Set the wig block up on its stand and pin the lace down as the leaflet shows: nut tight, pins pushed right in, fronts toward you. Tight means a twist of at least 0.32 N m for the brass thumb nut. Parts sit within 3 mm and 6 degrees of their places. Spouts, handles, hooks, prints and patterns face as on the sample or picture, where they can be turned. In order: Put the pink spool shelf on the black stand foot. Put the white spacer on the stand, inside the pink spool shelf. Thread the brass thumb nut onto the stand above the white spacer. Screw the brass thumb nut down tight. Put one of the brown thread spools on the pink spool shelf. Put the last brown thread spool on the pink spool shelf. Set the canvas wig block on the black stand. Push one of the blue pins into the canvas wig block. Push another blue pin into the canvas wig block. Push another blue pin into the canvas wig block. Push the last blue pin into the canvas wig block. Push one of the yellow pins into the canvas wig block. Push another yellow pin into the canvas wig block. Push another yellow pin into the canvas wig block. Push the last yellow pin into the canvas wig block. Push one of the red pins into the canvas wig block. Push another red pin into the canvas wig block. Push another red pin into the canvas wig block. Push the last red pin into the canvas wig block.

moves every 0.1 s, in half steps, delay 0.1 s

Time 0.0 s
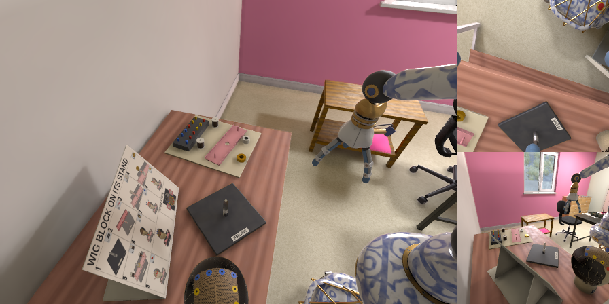C545 R591636378500600499455499411142t500418647i571541647m429541647e632540317

hold
Rt500506500i495497500m505497500
Rt500512500i490494500m510494500
Rt500506501i494497502m506497502
Rt500515503i479488504m521488504
Rt500500499i499499499m501499499
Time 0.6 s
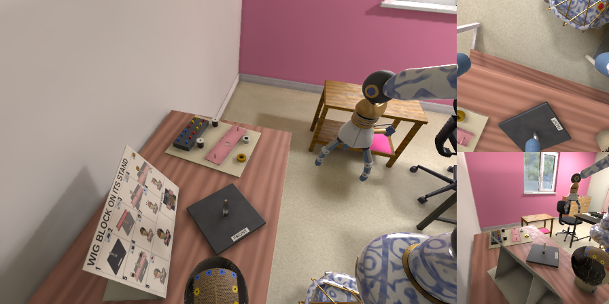C545 R591636378500600499455499411125t500429648i561535649m439535649e632540317

Ri501501498m499501498
Rt500496498i507504497m493504497
Rt500508501i490495500m510495500
Rt500502500i501500499m499500499 B502499500
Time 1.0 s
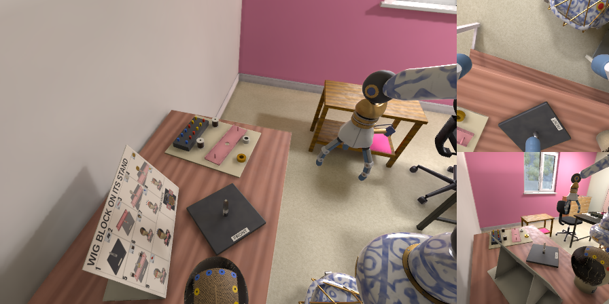C545 R591636378500600499455499411120t500431647i558534647m442534647e632540317

Ri502501499m498501499 B506496499
Rt500496499 B511492497
B517488496
B523484495
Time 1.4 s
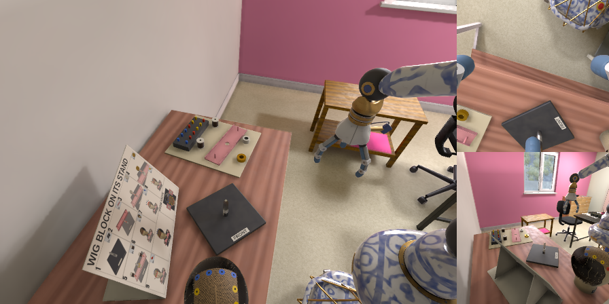C545 R589636381500600499455499411122t500431647i560534647m440534647e631540319

B529481494
B533478493
B536475492
B540472492
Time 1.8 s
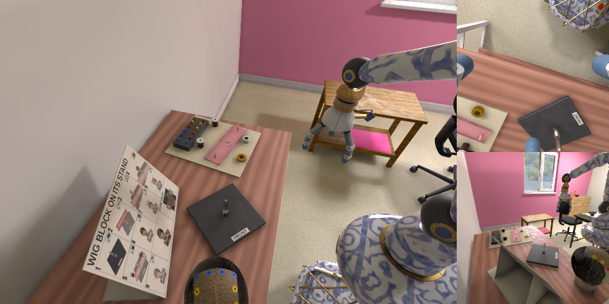C545 R582636399500600499453499412123t500430647i560535647m440535647e622540337

B543471491
B545469490
B546468490
B548467490
